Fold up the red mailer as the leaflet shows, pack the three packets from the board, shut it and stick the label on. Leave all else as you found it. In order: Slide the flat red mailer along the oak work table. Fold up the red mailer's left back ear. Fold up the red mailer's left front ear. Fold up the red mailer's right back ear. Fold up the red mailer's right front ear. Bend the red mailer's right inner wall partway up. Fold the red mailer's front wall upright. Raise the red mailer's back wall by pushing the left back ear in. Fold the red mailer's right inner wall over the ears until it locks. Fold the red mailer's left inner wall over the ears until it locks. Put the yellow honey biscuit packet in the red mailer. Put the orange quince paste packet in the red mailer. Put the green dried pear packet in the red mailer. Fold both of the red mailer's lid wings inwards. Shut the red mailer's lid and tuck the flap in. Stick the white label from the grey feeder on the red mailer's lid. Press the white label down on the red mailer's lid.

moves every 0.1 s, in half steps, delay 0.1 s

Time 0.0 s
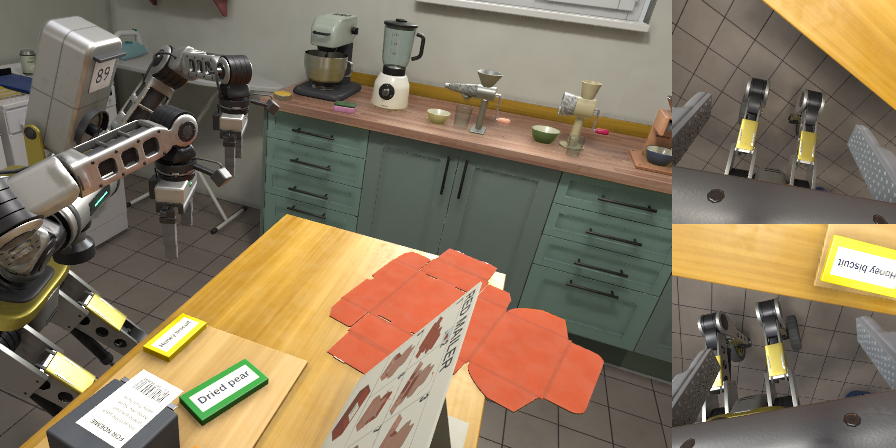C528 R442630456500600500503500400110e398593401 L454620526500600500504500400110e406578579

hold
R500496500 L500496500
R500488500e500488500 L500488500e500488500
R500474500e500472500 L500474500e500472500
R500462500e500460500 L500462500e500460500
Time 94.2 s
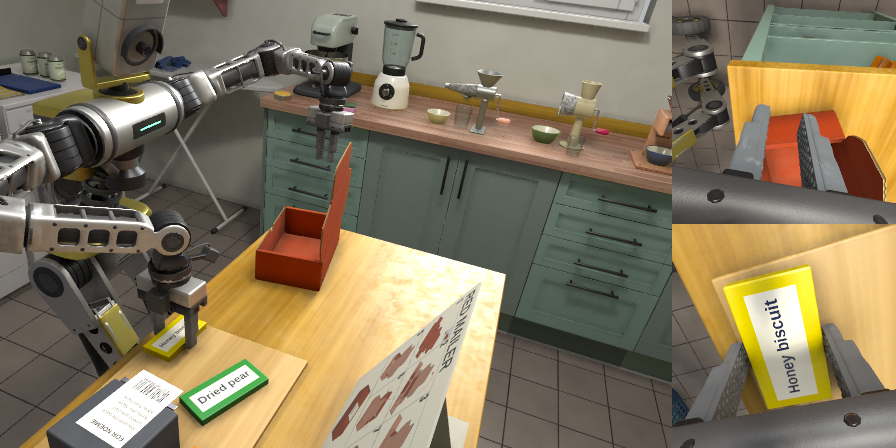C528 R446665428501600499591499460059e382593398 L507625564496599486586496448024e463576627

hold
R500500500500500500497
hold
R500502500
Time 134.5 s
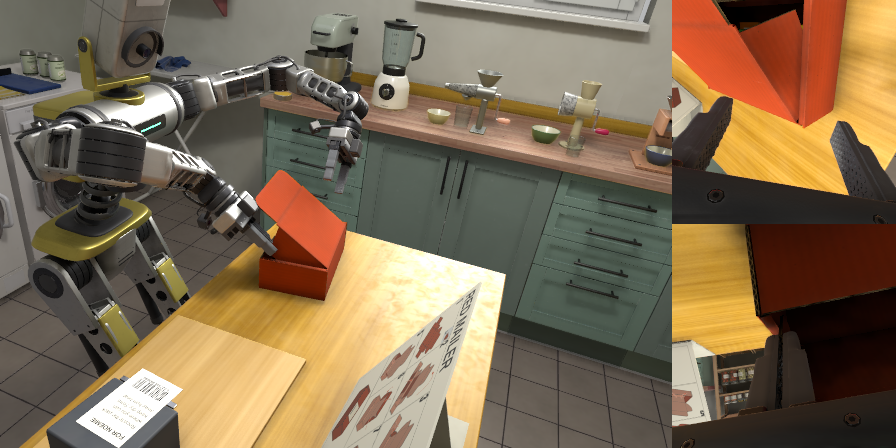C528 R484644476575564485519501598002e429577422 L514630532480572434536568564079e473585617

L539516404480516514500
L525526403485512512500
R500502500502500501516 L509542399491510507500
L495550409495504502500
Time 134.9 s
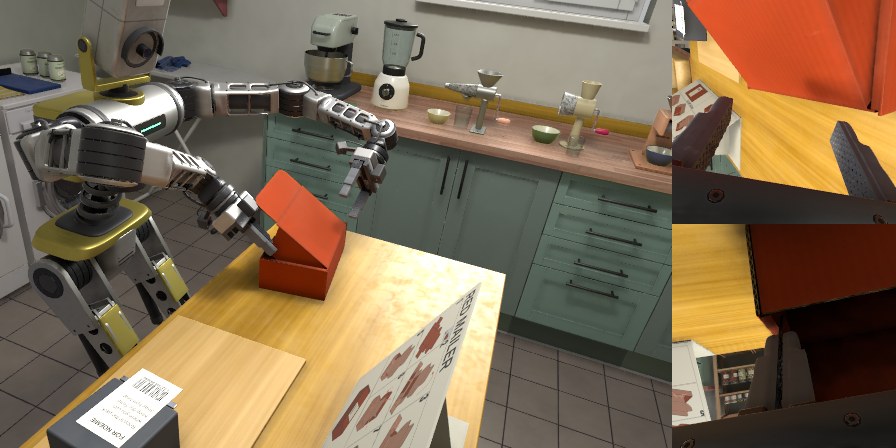C528 R484644476575564484519502598002e429577422 L522634511462558428534581547079e484596590

L485548429497500501500
R497490501501500504500 L483536460
R490478503502500511504 L484522486
R468472506506500525500 L489510500
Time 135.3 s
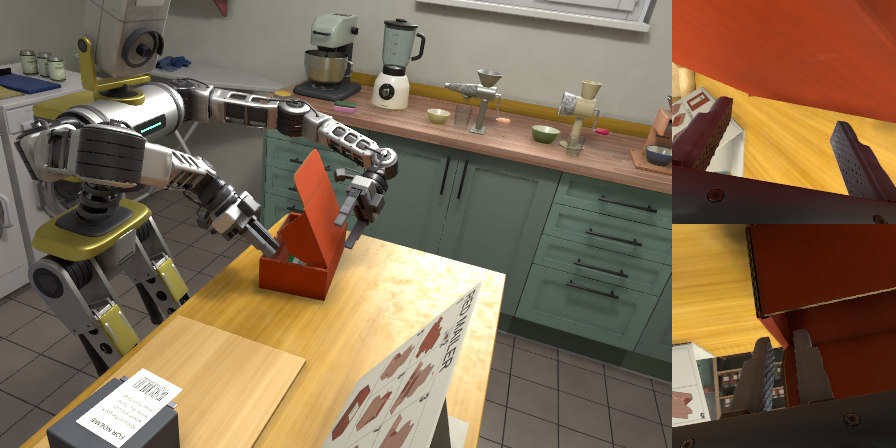C528 R484644476574565485519501598018e428576422 L519644495459555427533583544079e484603577

R442472513510500544506 L495504502
R427468520514502554500
R424462528519504558508
R435448534526510556500e478474501
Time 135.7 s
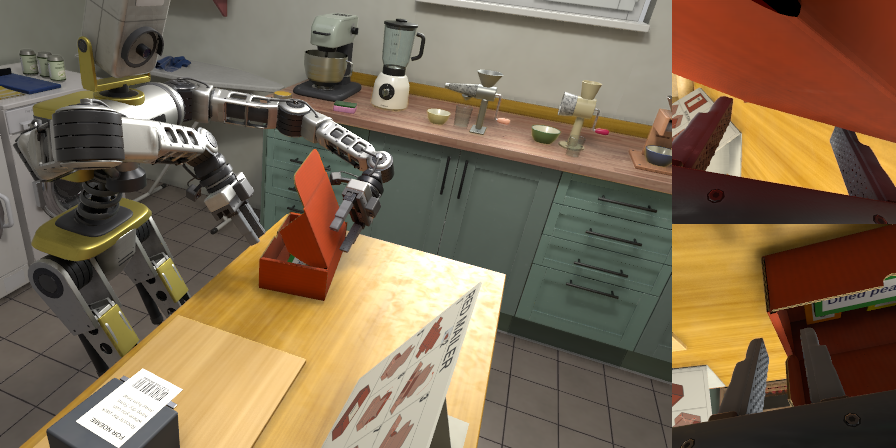C528 R474638479553584490519500598028e422569420 L518645495459555427533583544079e484603579

R449434541532514554507
R479422552536516549500
R511414557536516543508
R538412560534516536500
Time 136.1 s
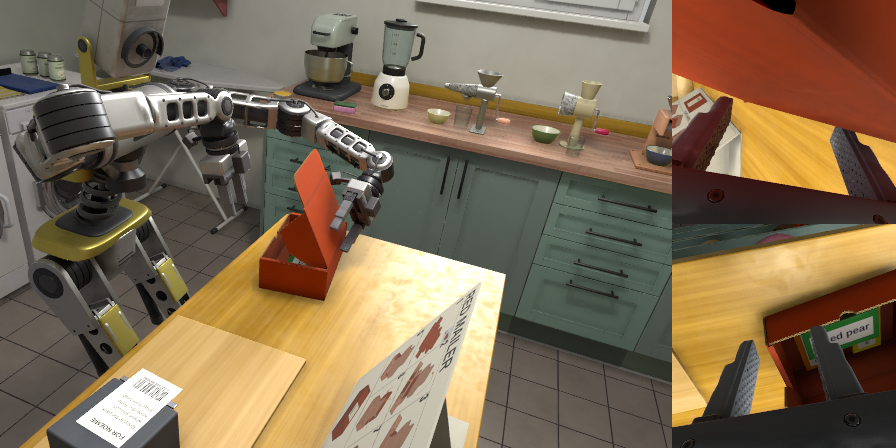C528 R463624488517598508531487594043e420565420 L518645495459555427533583544079e484603579

R550416561532514531500
R570430555527516527500
R587448546522518523500
R596464539515516518500
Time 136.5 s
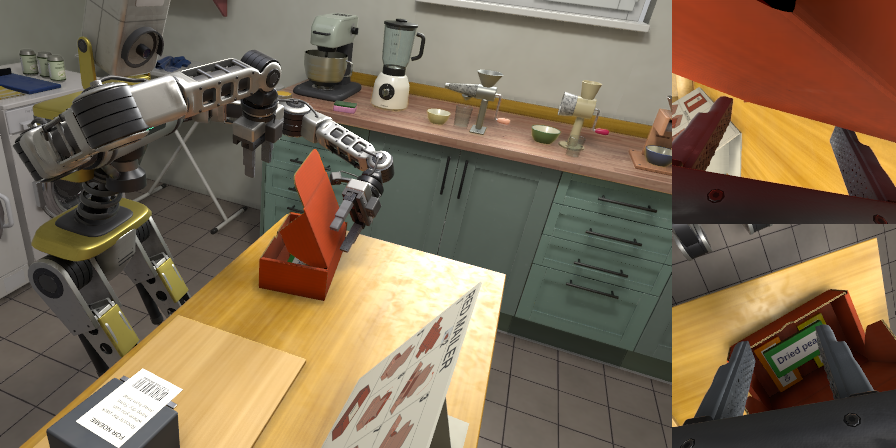C528 R474606500496596529545475586051e429565430 L518645495459555427533583544079e484603579

R595476532512516515500
R575484523507512511500
R550492514504508506500
R527496508501506503500
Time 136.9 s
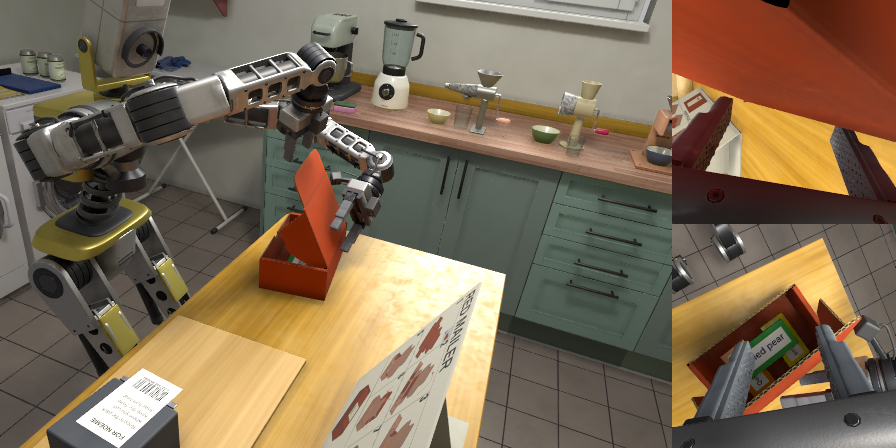C528 R493600507488591539557474578051e441567447 L518645495459555427533583544079e484603579

hold
R503500499
hold
R501500498500500500497
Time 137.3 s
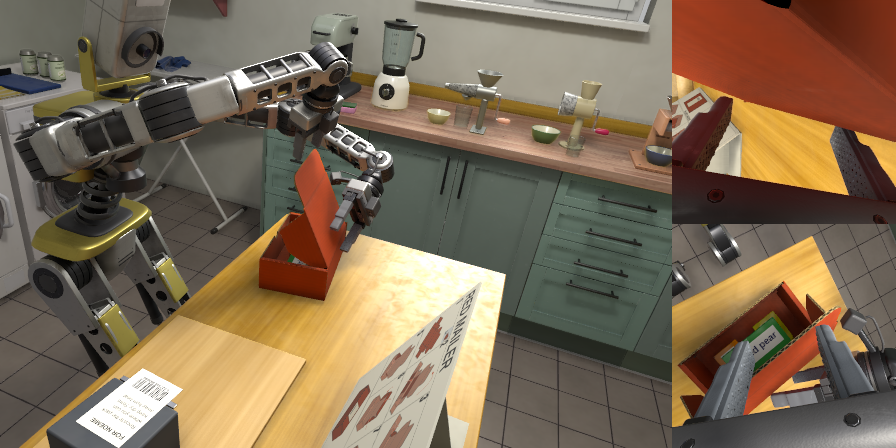C528 R496599508488591540559475577051e443568451 L518645495459555427533583544079e484603579

R500508500
R501522503500502500500
R492530505501502503500
R476530506502502505500
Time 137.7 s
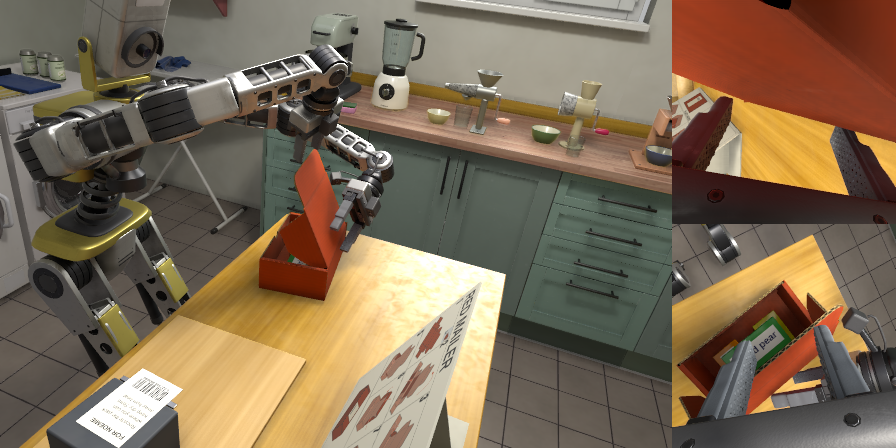C528 R496601508488591540560475576048e443569450 L518645495459555427533583544079e484603579

R463528508502502507500
R459530508501500509500
R459532508500500511500
R459534508500500511500e492506480
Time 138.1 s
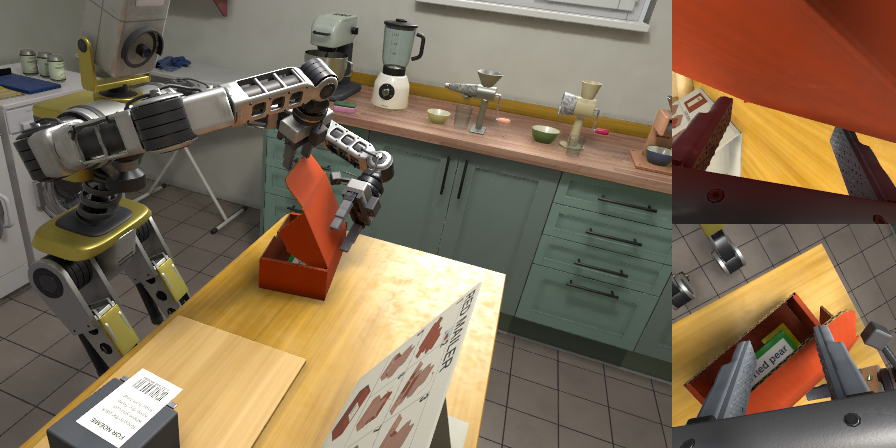C528 R490607510484590542561476575048e442571444 L518645495459555427533583544079e484603579

R459536508500500511500 L497500503496506492500e501494504
R459536507500498511500 L494498506490512481500
R461540507500498511500 L491498507486516474500
R466542507502500513500 L489502507487516472500
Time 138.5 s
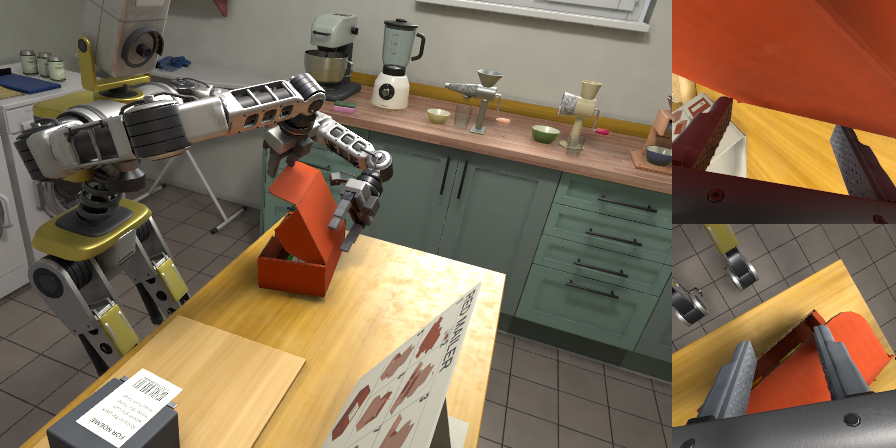C528 R481614512478588543563479575048e440572440 L517645495459555427541582540079e484602581

R468542506502500513500 L490502505487516472500
R470540506500498511500 L490502505485514471500
R480538503501494503500 L491502507486514474500
R491534501504488495500 L491502507489514477500
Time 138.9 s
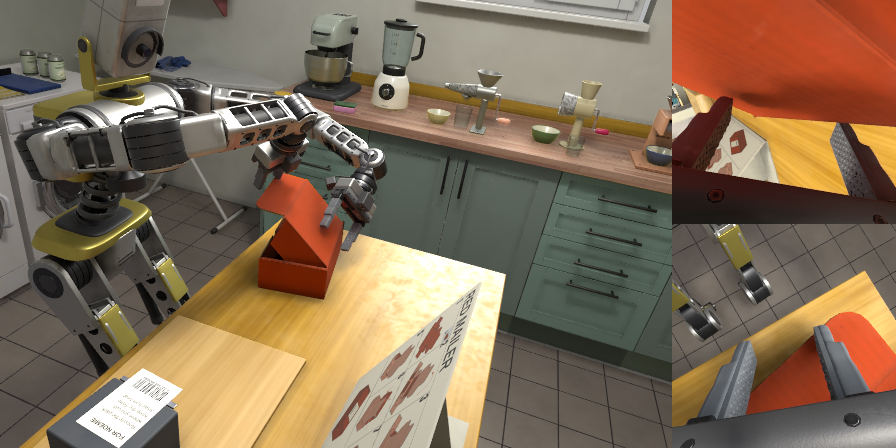C528 R474622513471585544564484575047e440577437 L515645497463556426561575526079e484603587

R498530499505478485500 L495502502493510485500
R499526497507468475497
R493524495507458469500
R489522494508452467490 L499502502
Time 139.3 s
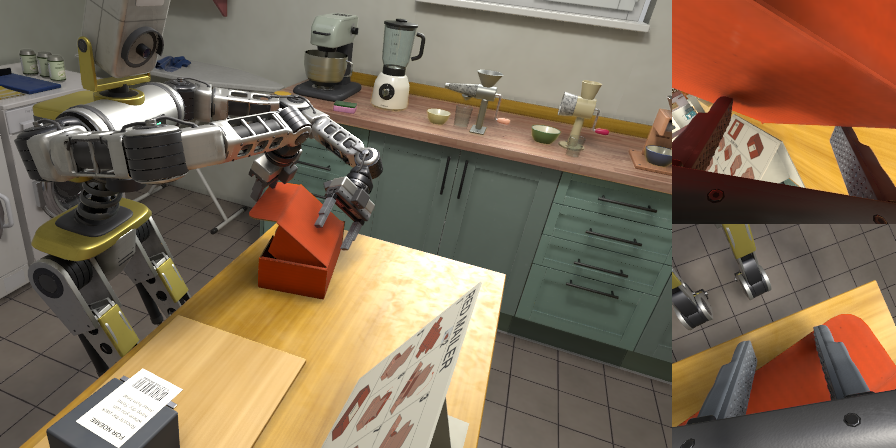C528 R473629513473586543550475583046e440580435 L514645497464556425571568517079e484603590

R490524492505448468500
R489526490503446469500
R491522490503454474500
R492518493503466480500
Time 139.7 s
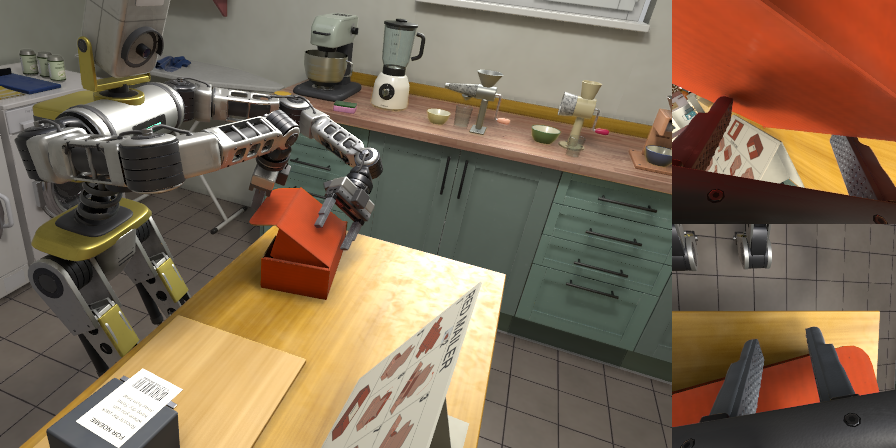C528 R470634512479590537508464593035e440583433 L514645498464556425571568517079e484603590

R497512497500480489500
hold
hold
R501506496500490494497 L500500500500500500497
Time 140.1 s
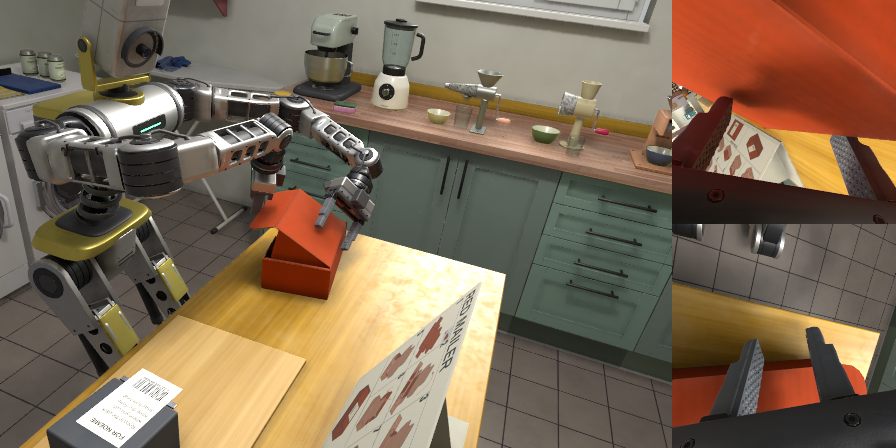C528 R469636511481592534489463592036e439584432 L514646498464556425571568517079e484603590

R503514492498476487489
R504524489497458478500
R505532485495446473491
R511534483491440471500
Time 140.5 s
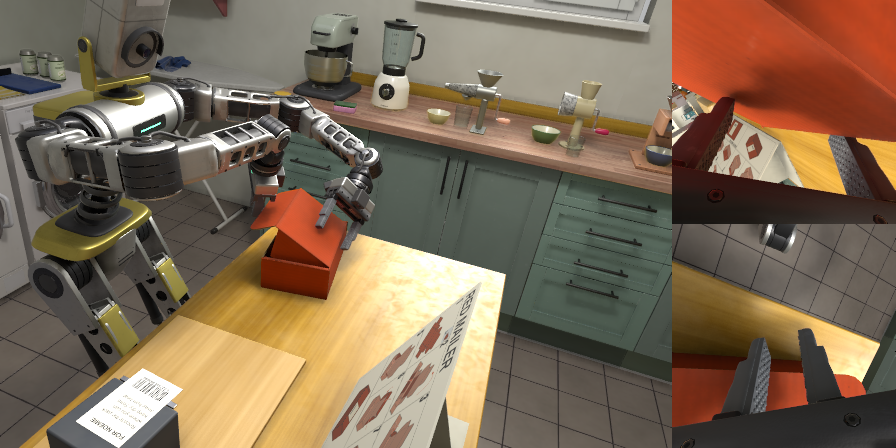C528 R469639509484594530470466589024e440585432 L514646498465556425571568517077e484603590

R517534483489436473493
R524530485489436473500e508498513
R528524487488436474494
R533514491487438476500
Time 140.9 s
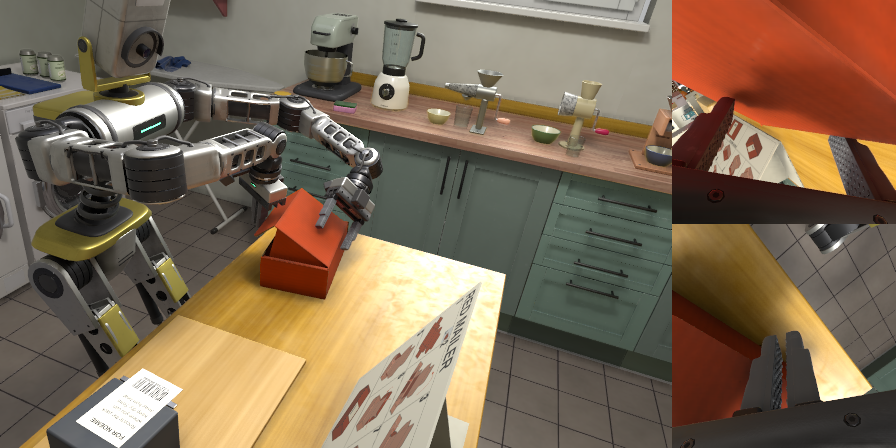C528 R472646506493598518428482567006e441587433 L514646498465556425572568517077e484603590

R536508494487440478500
R536502496489450483500
R534496495493462491500 L496502499500502500500
R529494496496476499500 L496504501499504496500
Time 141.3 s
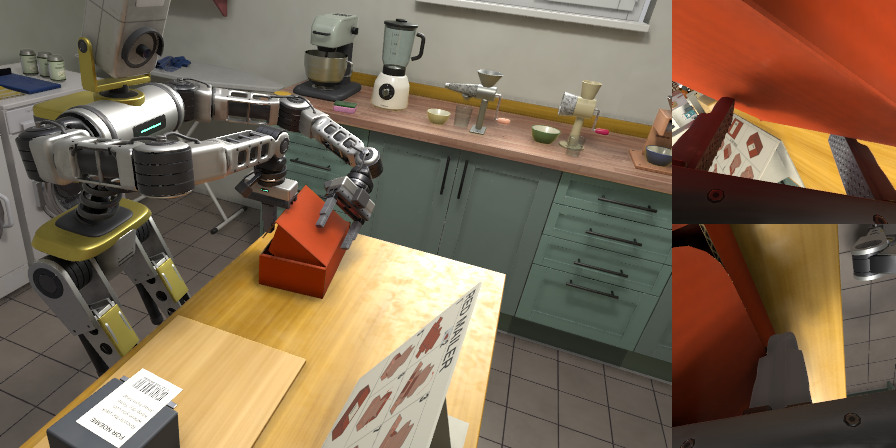C528 R479648504502600508405499531000e443586437 L514645498465556425571568517077e484603590

R522496497499488502500 L495508502497508490500
R513498498499496502500 L492510505495512485500
L491512507493514483500
R504500499498502495500 L491514507492516480500
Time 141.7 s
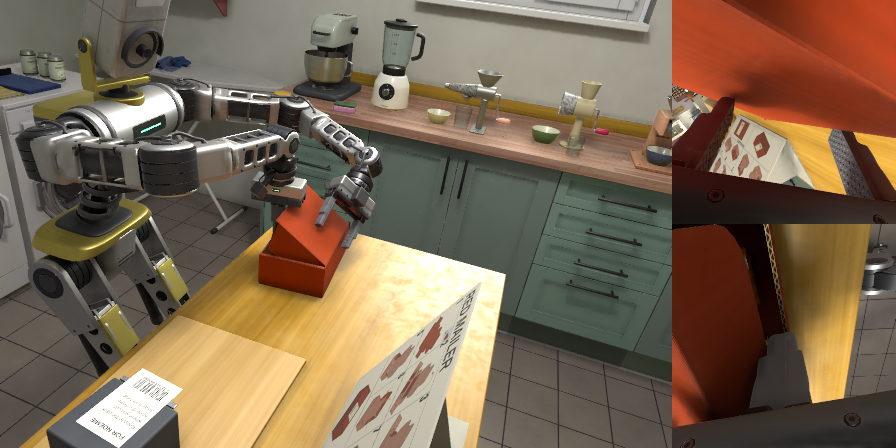C528 R483647504501600507402500519000e444587439 L514645498465555424575565512077e483604591

R502500501498502489500 L489516507493518478500
R498496499498502482500 L488518509494518476500
R493494502497504478500 L490518509494520475500
R484490503496504482500 L494518500500522466500e501490498
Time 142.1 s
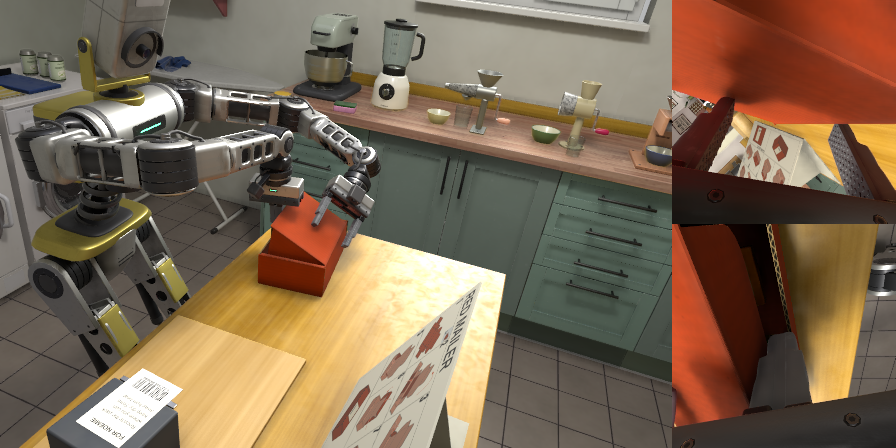C528 R483648504508600505402507519000e444586438 L512645499465555424584554499077e483605593

R473484503498502489500 L495518492506524455500e503476492
R458470500 L496516488513528447500
R449458488500500500510 L497518490518530443500
R455452454502500505500 L497514490522528444500
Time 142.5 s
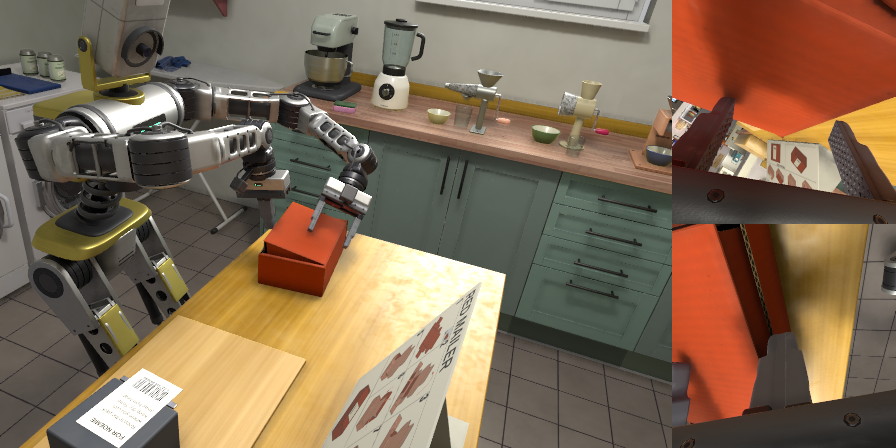C528 R477644504518598503403517520000e441582436 L511647498469566431595528485077e483601592

R466452422504500508513 L497514490523526449500
R478456409505500510500 L496514492521520459500
R484464415503500510500 L498520495517512470500
R491476437502500507500 L501524498511506483500
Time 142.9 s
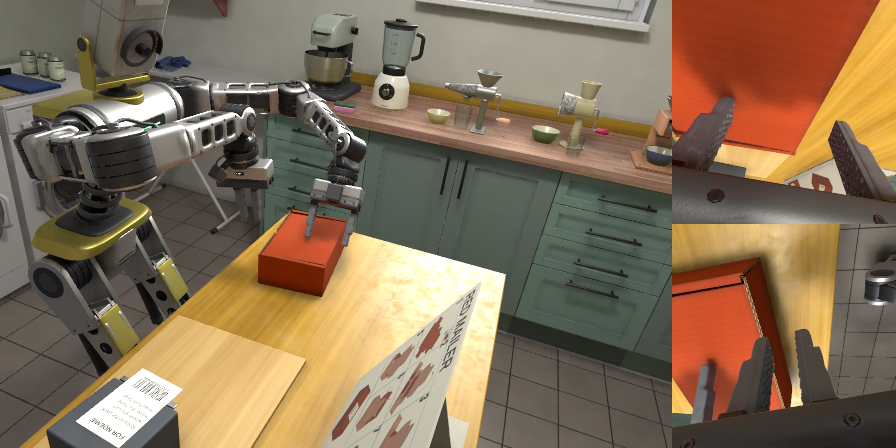C528 R469634490514599505403512520020e430579423 L511647496485584447595497469076e484592588

R495486462501500504500 L501524498
R499494480 L502514501501498498500
L503500503502494501500
L508474513505484504500
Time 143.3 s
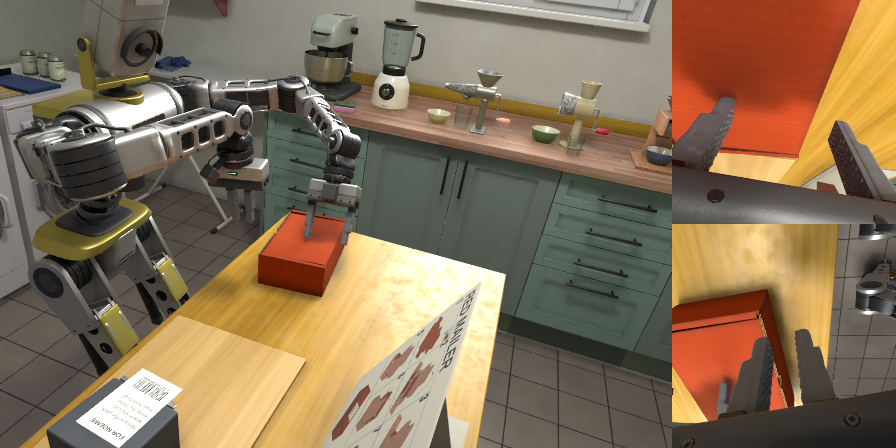C528 R467630481510599506402509520020e424579416 L510647496489586451594493467076e484590587

L513448528511472506493
L518448551517462511500
L522464568525454513483e485450518
Re499494502 L526474575529452515500e484454514
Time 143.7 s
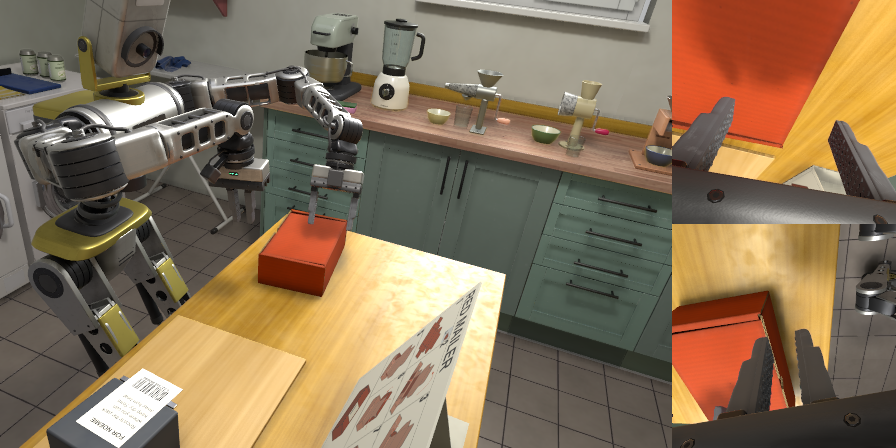C528 R467630481510599506402509520020e424579416 L513639502493590456599500484076e482583589

L524476570527454514500e487462508
L516482555519464511500
L512490536514478507500
L506494519508490503500
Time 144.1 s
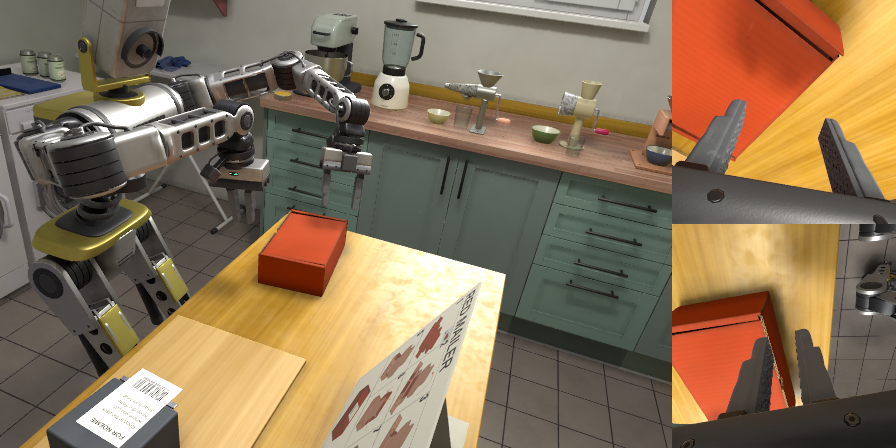C528 R468630481510599506402509520020e423579416 L517634517495596471598510518059e479575592

L501498504
L500500500500500500500
hold
R501500498 L500502500502498501497
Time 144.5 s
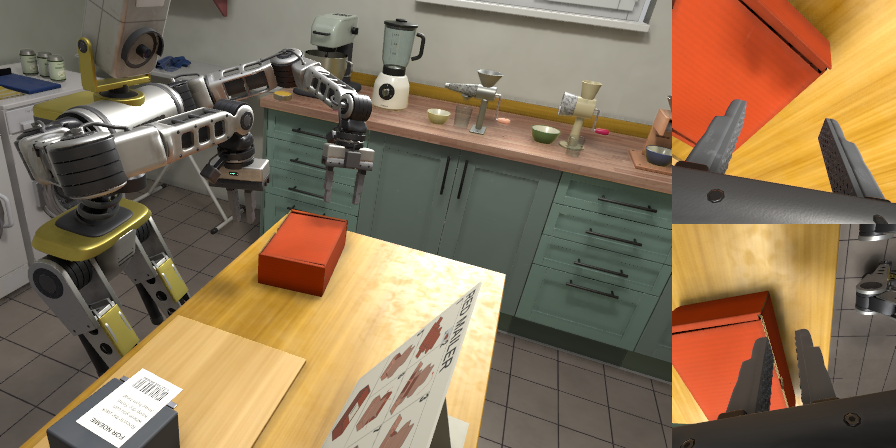C528 R468630481510599506402509520020e423579416 L518633519495597474597511523059e479574592

R499500485496508499500 L502502505504484501500
R498498465493520495500 L507502511507470505496
R494494434486536491500 L511504517511454506500
R493492406479548488500 L513506522512442507495
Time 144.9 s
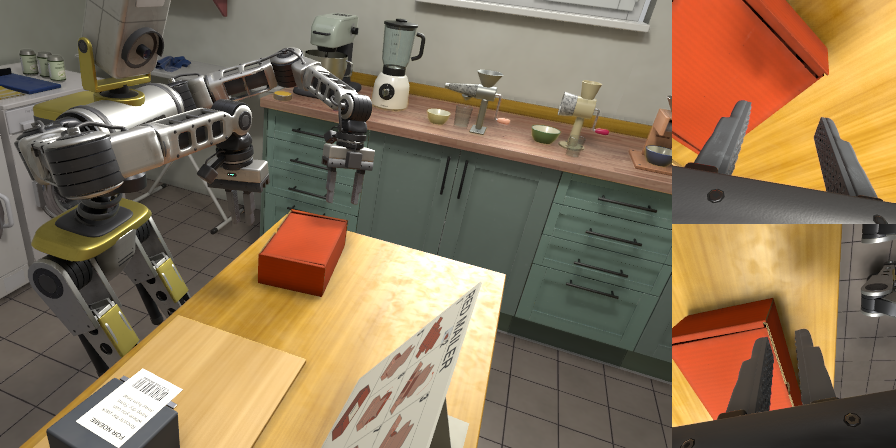C528 R467630477512599503404511526020e421578415 L519634520496597477593512534052e479573591

R490490392476554485500 L515506524514436507500
R489490390476558485500e447488475 L515506524514434507493
R489490390476560485500 L513506524514436507500
R487492389474558484500 L512504526514438507500
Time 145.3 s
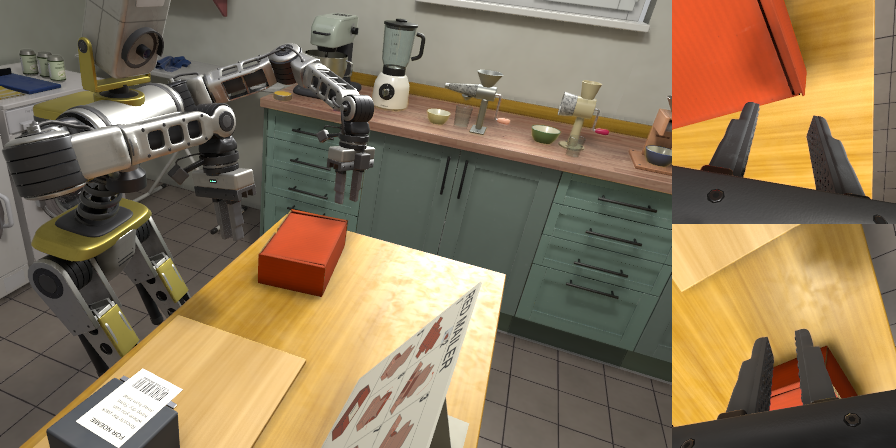C528 R465628456519596481423527557020e411577409 L522635525500599486568511573040e478571589

R485496388473558486500 L510504520512448507500
R485498388475558487500 L508504513509460505500
R485502388474558484500 L504502508506478502500
R484506390474558484500e478510490
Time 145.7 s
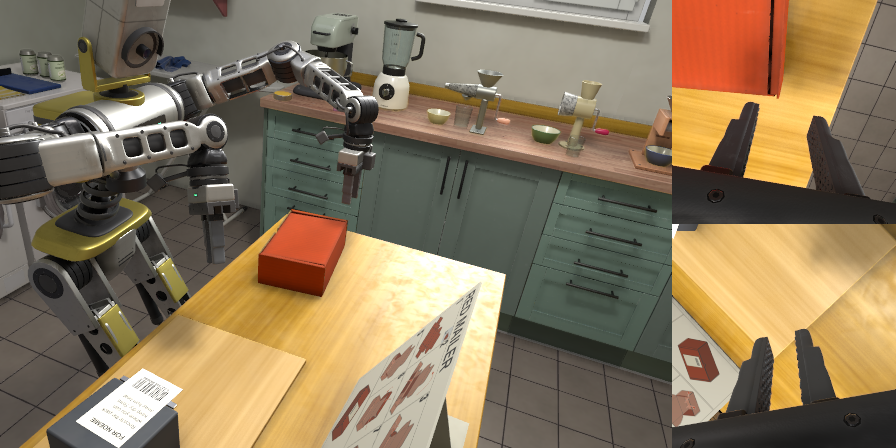C528 R462627432515588456457546578020e403578405 L524636530499600494535506594040e478569587

R482508391476560485500e482510491 L500500500500500500500
R482510391476560485500e488514493
R482514391473558486500e492518493
R482518398473556486500e499516496
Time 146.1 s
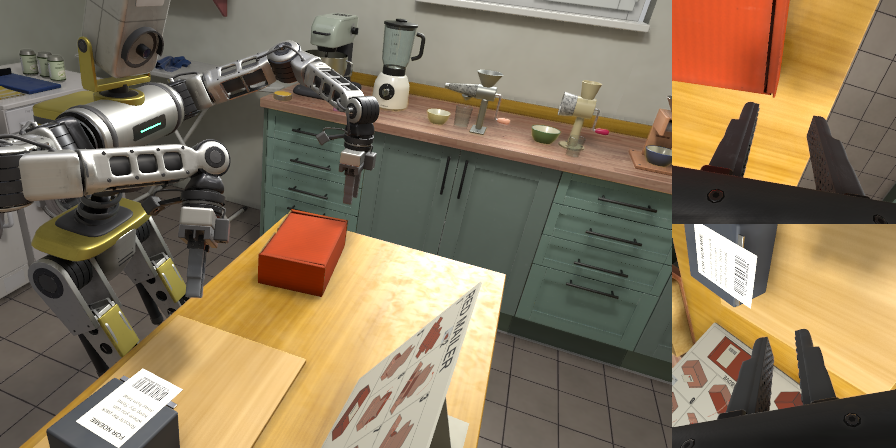C528 R459628408501577437499563577020e398581403 L524636530499600495531505595040e478569586

R485536418469546491500
R491552443468532499500
R499552474475516504500
R502538494483506505500
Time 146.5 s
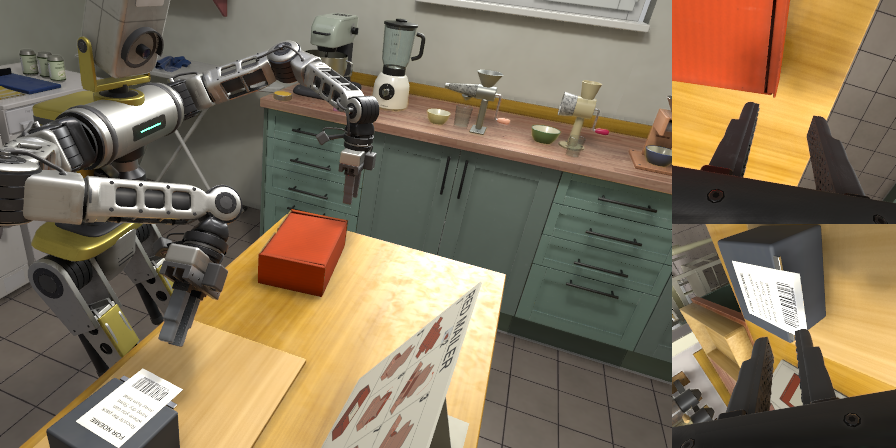C528 R455636390481563424527577557020e401585403 L524636530499600495532505595040e478569586

R501520503
R499506502497500501500
hold
hold
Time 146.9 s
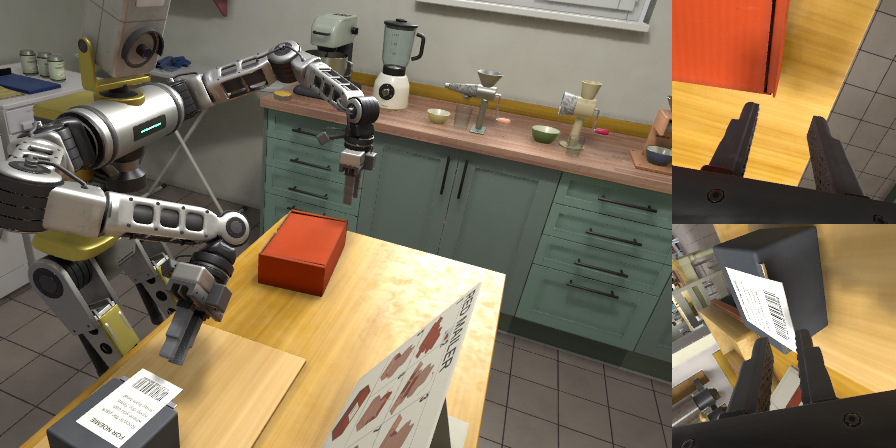C528 R455641389478556420527582550020e406587404 L524636530499600495532505595040e478569586

R499506497
R496510492
R493514485
R490516481
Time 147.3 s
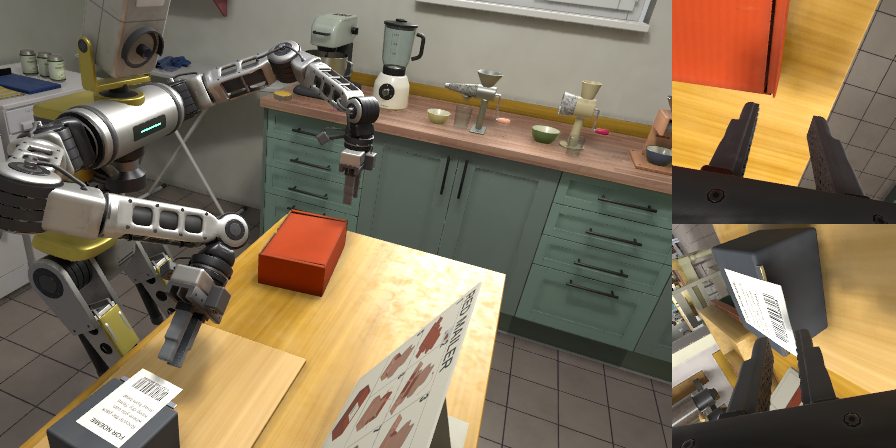C528 R455642389478556420526582550020e405588404 L524636530499600495532505595040e478569586

R488518479
R490518480
R492514482
R492508487500498500500
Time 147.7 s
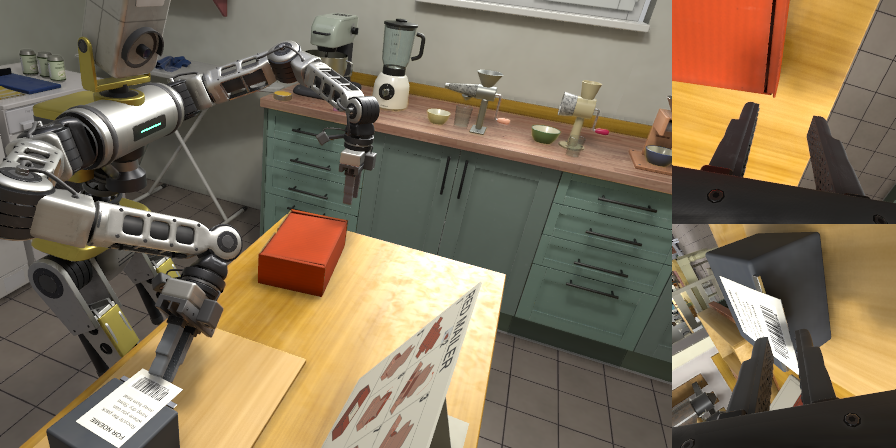C528 R453646384478556420526582550020e403589403 L524636530499600495532505595040e478569586

R495496492
R499486497
R502482501
R499484502
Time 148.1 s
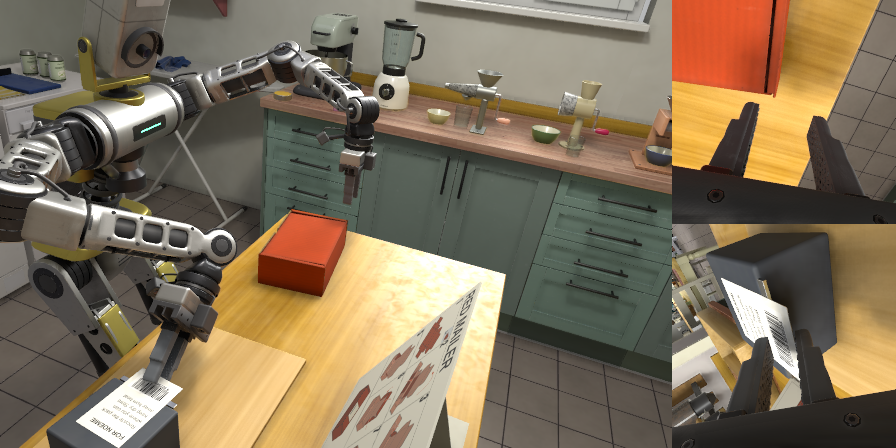C528 R452645382478556420526582551020e400589402 L524636530499600495532505595040e478569586

hold
R500498500
R502500501500500500480
hold
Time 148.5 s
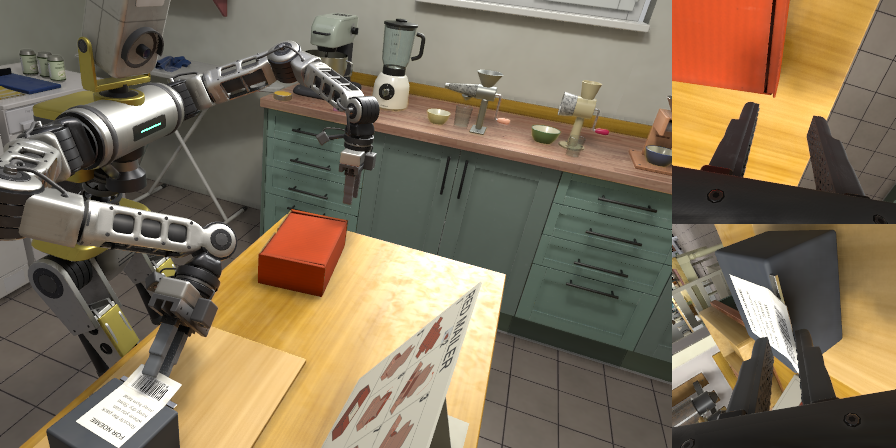C528 R452643382478556420526582551020e400589402 L524636530499600495532505595040e478569586

R500500500
hold
hold
hold
